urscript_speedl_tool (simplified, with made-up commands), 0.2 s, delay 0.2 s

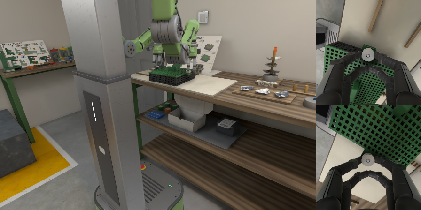R 193 293 1181, 0 100 0, 17 0 99, 21, tips 18 -19 145, 18 18 145, -18 5 141, -18 -5 140. L -5 292 1354, 0 100 0, 40 0 92, 21, tips 19 17 146, 18 -19 146, -18 -4 141, -18 6 141. Base. Camera 1180, -2 40 92, 100 6 0

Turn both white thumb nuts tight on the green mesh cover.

right: speedl(in_tool([0.000, -0.004, 0.000, 0.00, -0.01, 0.31]), a=5)
right: rq_move(242)
right: set_thumb([0.000, 0.000, 0.000])
right: set_index([0.000, 0.000, 0.000])
right: set_middle([0.000, 0.000, 0.000])
right: set_ring([0.000, 0.000, 0.000])
left: speedl(in_tool([0.002, -0.005, 0.003, 0.00, 0.00, 0.30]), a=5)
left: rq_move(243)
left: set_thumb([0.000, 0.000, 0.000])
left: set_index([0.000, 0.000, 0.000])
left: set_middle([0.000, 0.000, 0.000])
left: set_ring([0.000, 0.000, 0.000])
set_base([0.000, 0.000, 0.00])
